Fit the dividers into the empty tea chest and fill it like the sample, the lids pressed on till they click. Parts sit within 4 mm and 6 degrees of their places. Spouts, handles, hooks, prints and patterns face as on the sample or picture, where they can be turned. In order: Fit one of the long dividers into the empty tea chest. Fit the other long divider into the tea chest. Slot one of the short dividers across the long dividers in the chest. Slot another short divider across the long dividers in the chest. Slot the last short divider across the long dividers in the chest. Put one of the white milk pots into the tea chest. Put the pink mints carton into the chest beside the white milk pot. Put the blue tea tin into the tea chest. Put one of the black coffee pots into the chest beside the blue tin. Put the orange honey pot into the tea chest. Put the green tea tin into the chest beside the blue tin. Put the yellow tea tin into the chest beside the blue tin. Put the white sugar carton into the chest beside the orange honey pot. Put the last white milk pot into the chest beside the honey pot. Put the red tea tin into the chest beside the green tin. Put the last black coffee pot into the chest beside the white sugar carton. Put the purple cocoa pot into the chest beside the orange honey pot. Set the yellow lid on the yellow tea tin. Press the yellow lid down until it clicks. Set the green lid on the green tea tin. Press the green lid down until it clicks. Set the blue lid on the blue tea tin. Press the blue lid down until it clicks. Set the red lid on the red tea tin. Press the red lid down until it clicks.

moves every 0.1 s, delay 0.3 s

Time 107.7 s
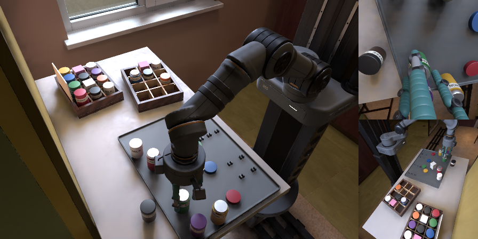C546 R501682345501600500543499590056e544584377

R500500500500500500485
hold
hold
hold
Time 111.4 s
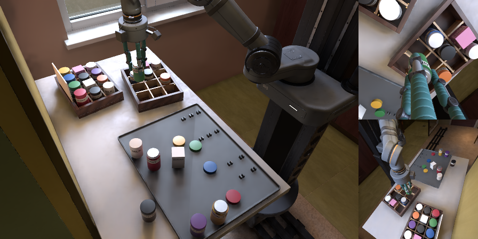C546 R459661471501600499466501594044e513576454

hold
hold
hold
hold
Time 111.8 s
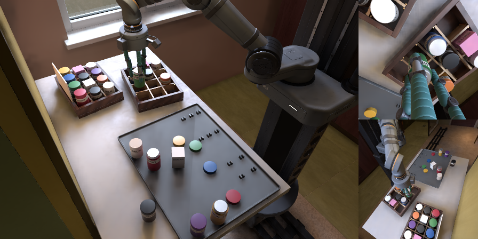C546 R458670473501600500464501593044e511579455

R500507500499500500500
R500515500
R500521500
R500523499
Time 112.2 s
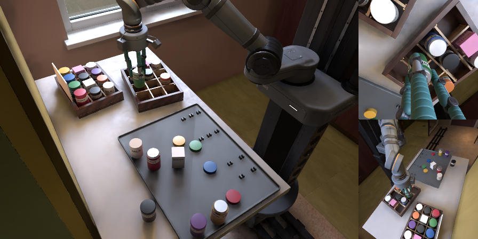C546 R458670473501600500464500593044e511579455

R500520499
R500513500
R500506501
hold
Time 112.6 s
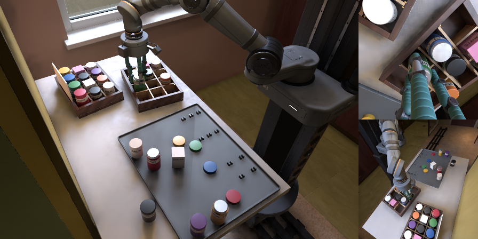C546 R458678473501600499464501593044e509583455

hold
R500501500500500500508
hold
hold
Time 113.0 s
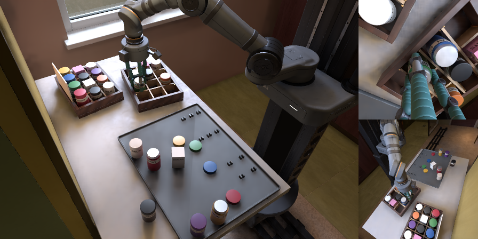C546 R458682473501600499464501593044e509584455

hold
R500495500
R500486500
R500476500
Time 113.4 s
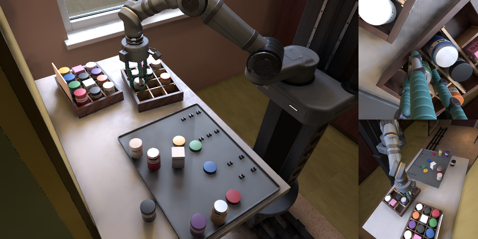C546 R458682473501600499464501593052e509584455

R501470500
R505473492500500500504
R511483479
R517492465
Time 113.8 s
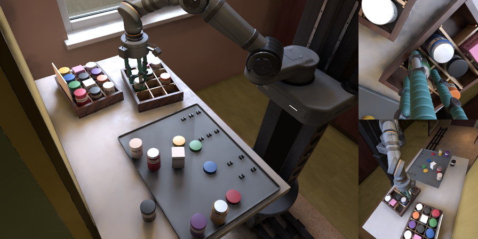C546 R458677473501600499464501593052e510582455

R522496456
R525497452
R525498451
R525498451
